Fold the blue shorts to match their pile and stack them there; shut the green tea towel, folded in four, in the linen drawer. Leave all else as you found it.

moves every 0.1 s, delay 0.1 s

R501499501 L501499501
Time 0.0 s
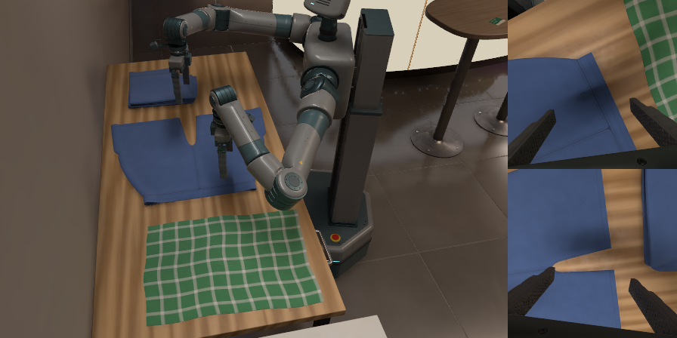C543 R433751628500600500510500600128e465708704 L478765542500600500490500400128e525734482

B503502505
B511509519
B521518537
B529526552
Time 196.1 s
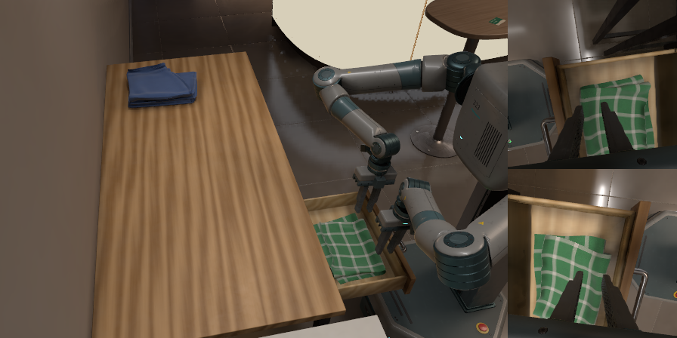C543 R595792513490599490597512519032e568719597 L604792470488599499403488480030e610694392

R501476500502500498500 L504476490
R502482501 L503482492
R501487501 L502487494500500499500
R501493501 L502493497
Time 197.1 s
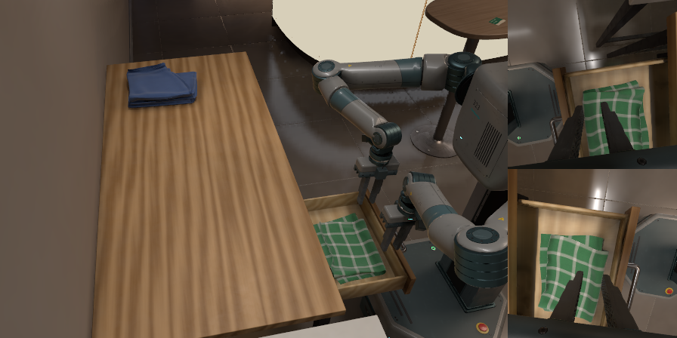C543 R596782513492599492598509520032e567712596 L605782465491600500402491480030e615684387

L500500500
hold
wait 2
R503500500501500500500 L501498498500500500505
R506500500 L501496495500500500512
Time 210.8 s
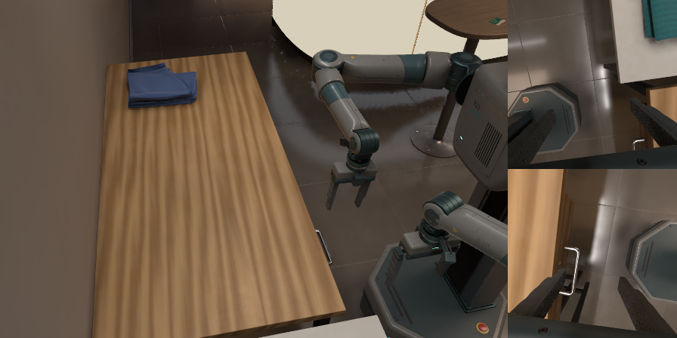C543 R575776505491600498597509521090e564697588 L607758422500600500402500480128e661673359

R518478534501500496512
R517480532501500496500
R516482530501500496509
R514485526501500496500e506489523
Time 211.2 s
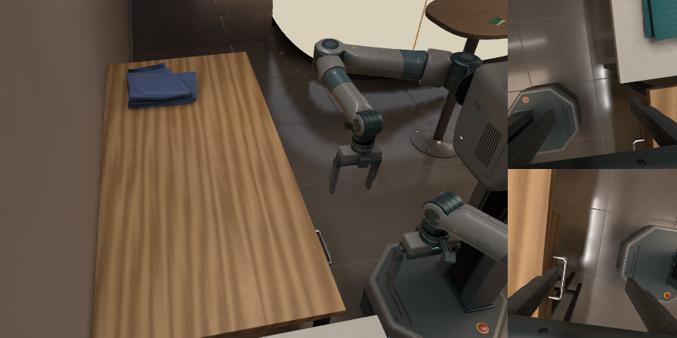C543 R581768516495600499598505521116e566693599 L607758422500600500402500480128e661673359

R512488522501500497503
R508491516501500498500
R507494512
hold
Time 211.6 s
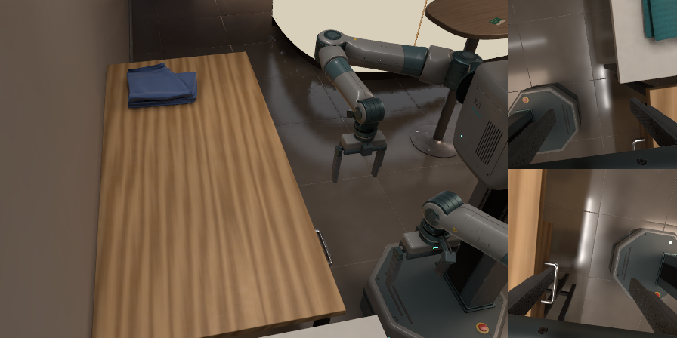C543 R585764524499600499598501521128e568689607 L607758422500600500402500480128e660672359

hold
hold
hold
hold
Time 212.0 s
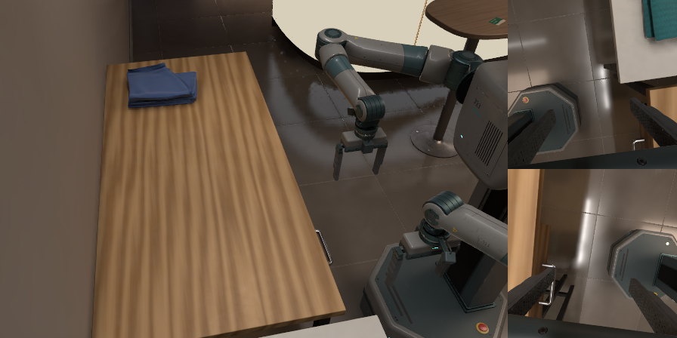C543 R586763525500600500598500521128e568689608 L607758422500600500402500480128e660672359

hold
hold
hold
hold
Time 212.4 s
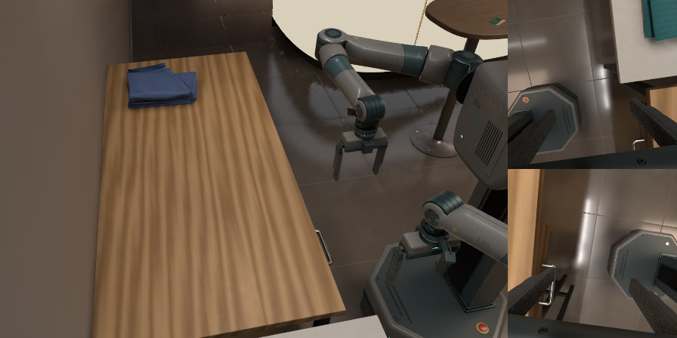C543 R586763525500600500598500521128e568689608 L607758422500600500402500480128e660672359

hold
hold
hold
hold
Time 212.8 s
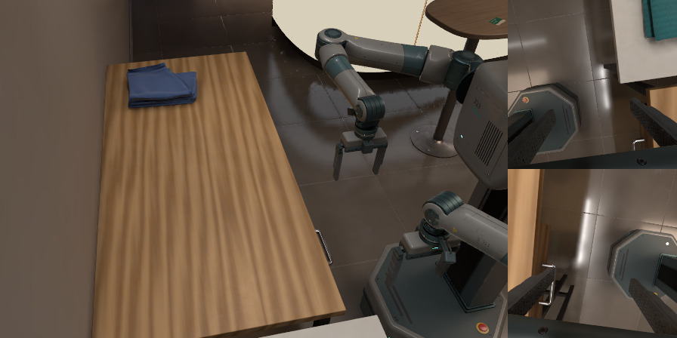C543 R586763525500600500598500521128e568689608 L607758422500600500402500480128e660672359

done
